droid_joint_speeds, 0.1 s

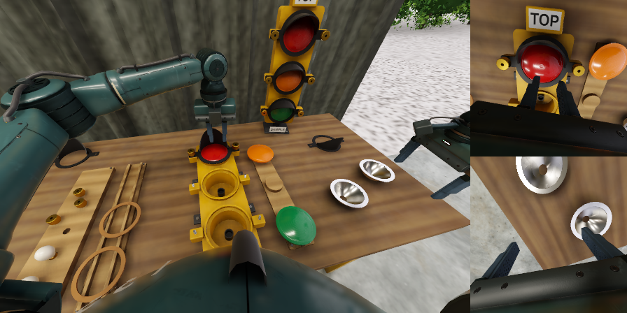R joints 127 80 -124 100 -83 93 -75, 400 -456 987, -1 0 -100, 100 5 -1, 110. L joints 95 22 -87 79 94 -96 -114, 519 82 997, 0 0 -100, 13 -99 0, 30. Torso joints 375. Base. Head 3 44. Camera 111 5 1307, 72 4 -69, 5 -100 0

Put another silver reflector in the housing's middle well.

[-0.57, -0.66, -0.02, -0.81, 0.23, -0.55, -0.26, 0.00, 0.01, 0.70, 0.11, 0.72, 0.11, -0.09, 0.73, 0.72, 0.000, 0.000, 0.000, 0.00, 0.00, 0.00]
